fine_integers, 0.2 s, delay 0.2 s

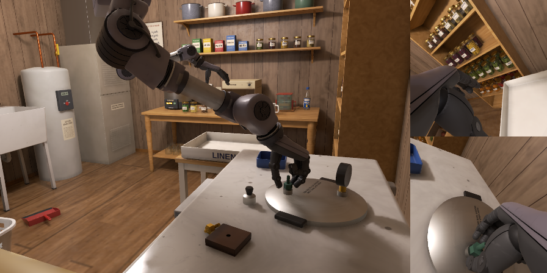R 305 -488 910, -1 0 -100, 99 -12 -1, 29, tips 15 25 124, 22 69 125, 5 68 125, -11 40 66, -27 37 59. L 487 327 1105, 22 1 -98, -95 24 -21, 96, tips 15 12 123, 26 -105 124, 5 -106 125, -16 -106 122, -40 -102 103. Base. Camera -149 -1054 1210, 36 90 -24, 92 -38 -3
30476,-48797,91038,-23450,-20794,68,2856,1524,2500,12440,2243,6875,12516,500,6838,12537,-1134,4041,6581,-2700,3736,5916,48680,32734,110539,-18298,23246,-1957,9600,1501,1198,12309,2592,-10542,12444,500,-10618,12530,-1612,-10634,12168,-3972,-10202,10319,0,0,0

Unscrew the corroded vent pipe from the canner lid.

30825,-48769,91004,-29172,-11642,93,2850,1534,2508,12441,2263,6947,12517,500,6884,12543,-1154,4032,6534,-2745,3812,5881,48677,32729,110531,-18298,23247,-1955,9600,1500,1194,12310,2591,-10540,12445,500,-10616,12531,-1612,-10633,12168,-3972,-10201,10319,-3,1,3
